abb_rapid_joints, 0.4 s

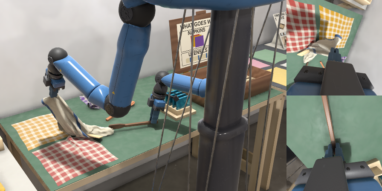R joints -16 -7 95 10 -81 -56, 393 -89 832, 7 20 -98, 94 -33 0, 12. L joints 19 9 111 9 -94 73, 549 345 1040, 47 0 -88, 88 -1 47, 2. Torso joints 797. Base. Camera -818 840 1678, 74 -53 -42, -59 -81 -1
T_ROB_R: MoveAbsJ [-15.6,-7.1,95.5,9.9,-81.4,-55.9], vmax, fine, tool0;
T_ROB_R: g_MoveTo 11.7;
T_ROB_L: MoveAbsJ [19.4,9.2,111.2,8.9,-93.9,73.0], vmax, fine, tool0;
T_ROB_L: g_MoveTo 1.9;
Set_torso [797.0];
Set_base [0.0,0.0,0.0];

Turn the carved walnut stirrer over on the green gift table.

T_ROB_R: MoveAbsJ [-16.9,-8.6,102.7,8.2,-85.3,-44.4], vmax, fine, tool0;
T_ROB_R: g_MoveTo 0.3;
T_ROB_L: MoveAbsJ [19.4,9.1,111.3,8.9,-93.9,73.0], vmax, fine, tool0;
T_ROB_L: g_MoveTo 3.1;
Set_base [-0.2,0.1,0.0];
